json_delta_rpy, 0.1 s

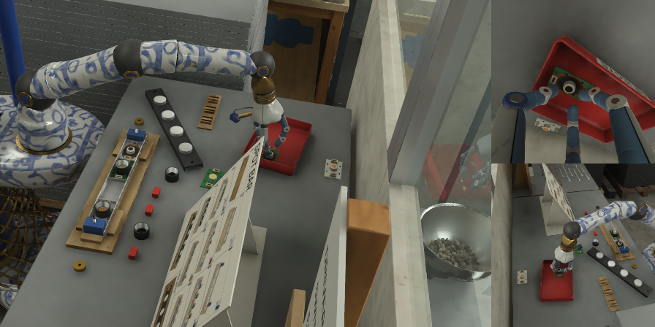R 721 -15 45, 23 -4 -97, 18 98 0, 31, tips 0 -33 147, 16 9 146, -16 9 146. Base. Camera 653 -1353 1110, 0 76 -65, 99 8 10

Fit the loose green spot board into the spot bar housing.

{"arm": {"position": {"x": -7.0, "y": -5.6, "z": 6.5}, "rotation": {"roll": 0.1, "pitch": 0.5, "yaw": 0.0}, "grip": 0.26, "thumb": {"thumb_x": 0.0, "thumb_y": 1.7, "thumb_z": 0.0}}}
